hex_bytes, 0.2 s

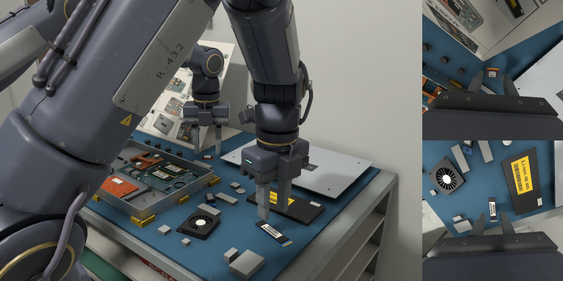R 102 370 573, 0 100 0, 83 -1 55, 33. L -16 398 894, 0 100 -1, 100 0 -9, 43. Base. Camera 431, -1 39 92, 100 2 0

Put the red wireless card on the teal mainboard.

800800800800800800B247FD7F986B8008008009D0800800800
